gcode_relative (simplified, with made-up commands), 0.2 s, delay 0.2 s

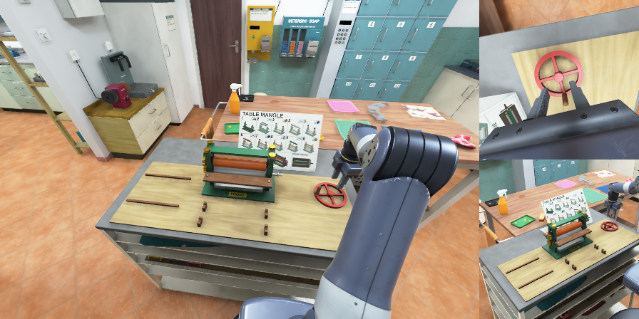R 577 -163 105, 0 1 -100, -99 -14 0, 42. Base. Camera 25 164 662, 75 10 -66, 14 -99 0

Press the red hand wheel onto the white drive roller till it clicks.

G91 G1 X-0.3 Y0.3 Z-0.8
